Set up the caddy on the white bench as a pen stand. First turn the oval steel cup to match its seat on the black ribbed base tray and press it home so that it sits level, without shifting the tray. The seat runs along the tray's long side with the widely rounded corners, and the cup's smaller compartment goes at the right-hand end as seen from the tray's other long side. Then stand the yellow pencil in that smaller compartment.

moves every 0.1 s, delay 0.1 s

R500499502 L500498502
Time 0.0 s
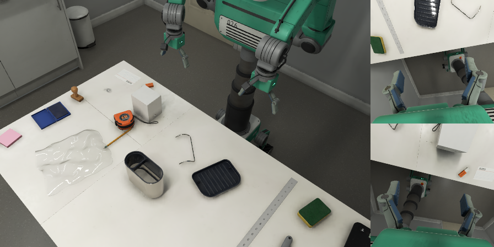C548 R491698520500600500424500565116e509597589 L565683440500600500424500565116e615595502

B501499503
B503498510
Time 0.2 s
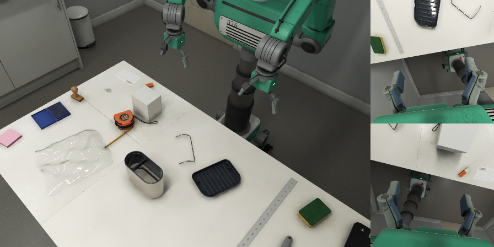C548 R491698520500600500424500565116e509597589 L566683441500600500424500565116e615595502

B506496521
B509494532
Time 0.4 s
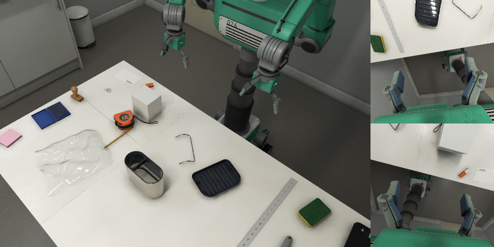C548 R491698517500600500422500563116e507597587 L568683440500600500422500563116e616595502

B512492543
B515491552
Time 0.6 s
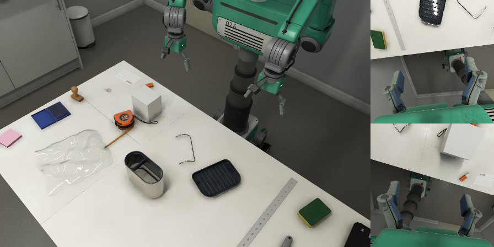C548 R493698510500600500419500558116e505597581 L574683438500600500419500558116e618595503

B517489561
B519488569
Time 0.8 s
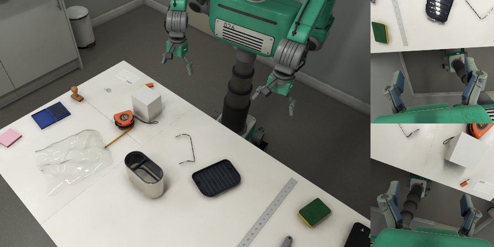C548 R495698501500600500414500551116e501597573 L583683436500600500414500551116e621595505

L500499501 B521487575
B523486579
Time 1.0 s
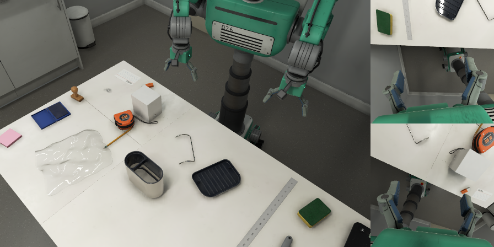C548 R500698491500600500409500542116e499597562 L594683435500600500409500542116e625595507

B524486582
B524486584
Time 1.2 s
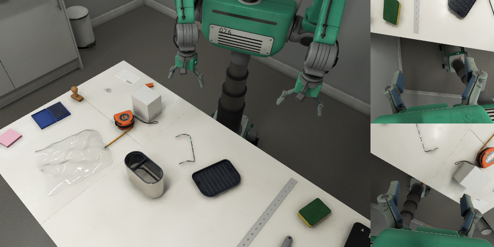C548 R506698479500600500405500531116e497597550 L606683434500600500405500531116e628595510

B524485585
R501498501 B524485584
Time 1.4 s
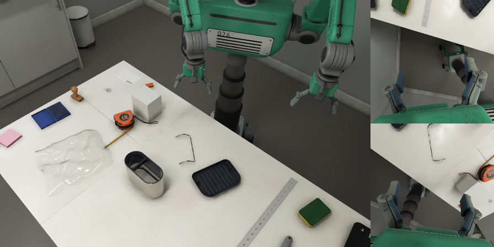C548 R514698468500600500402500519116e496597537 L619683436500600500402500519116e631595514

B523486581
B522487576
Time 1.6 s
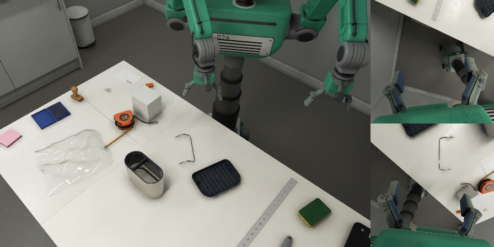C548 R521698461500600500401500511116e496597531 L628683438500600500401500510116e633595516

B520488571
B518489564
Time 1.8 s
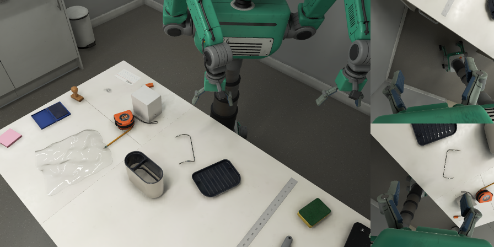C548 R532698451500600500400500497116e499597514 L641683442500600500400500497116e636595521

B515490556
B513491547
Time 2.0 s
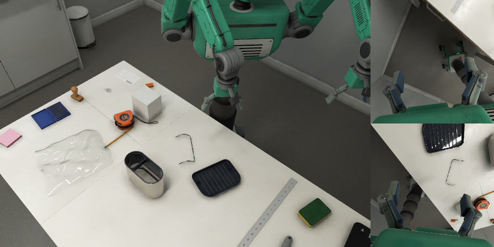C548 R540698445500600500401500489116e501597506 L649683446500600500401500489116e638595524

B510493536
B507495525
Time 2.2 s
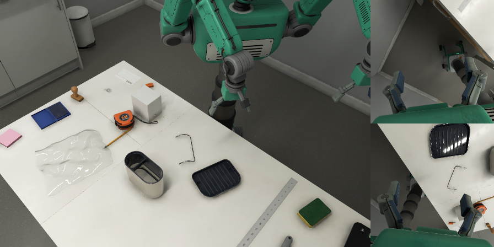C548 R545698442500600500401500483116e503597501 L654683449500600500401500483116e638595526

B504498515
hold
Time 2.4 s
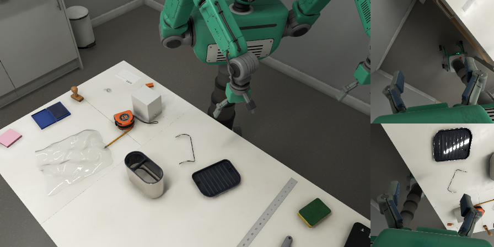C548 R547698441500600500402500481116e504597499 L655683450500600500402500481116e639595527

hold
hold
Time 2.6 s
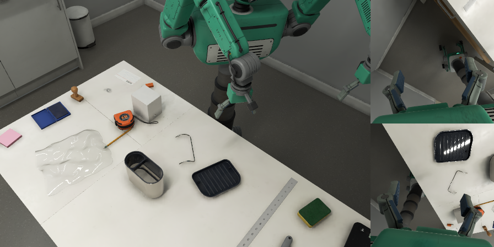C548 R548698441500600500402500481116e505597498 L656683450500600500402500481116e639595527

hold
hold
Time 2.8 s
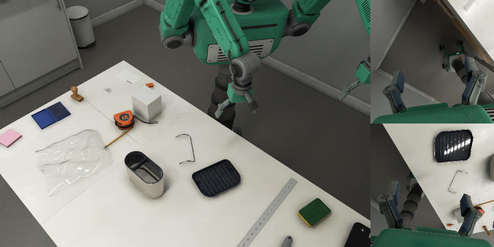C548 R548698441500600500402500481116e505597498 L656683450500600500402500481116e639595527

R491499498500498500500
R482499494500496500500
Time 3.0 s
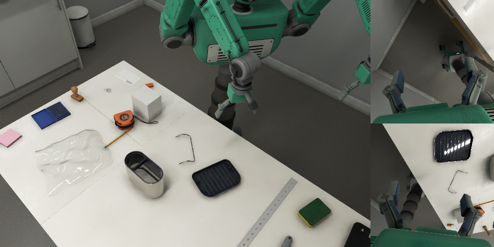C548 R547698440500600500402500480116e504597498 L656683450500600500402500481116e639595527

R467499488500494500500
R456499484500491500500
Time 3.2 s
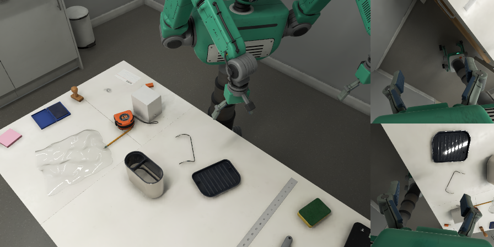C548 R544698439500600500403500477116e502597497 L657683450500600500402500481116e639595527

R447499480500489499500
R445499479500488500500
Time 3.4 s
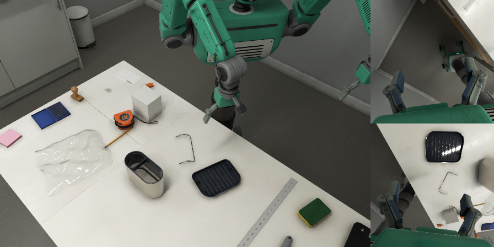C548 R534698435500600500404500470116e496597495 L657683450500600500402500481116e639595527

R444498479500487500500
R445498479499487500500
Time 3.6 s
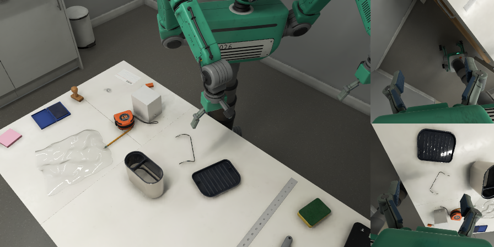C548 R520698429500600500408500460116e483599492 L656683450500600500402500481116e639595527

R445498479499487500500
R445499479500487501500
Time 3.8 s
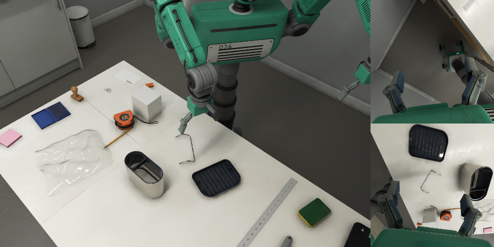C548 R509698424501600500413501451116e475601490 L656683450500600500402500481116e639595527

R446500479500487501500e463517489
R448503479500488501500
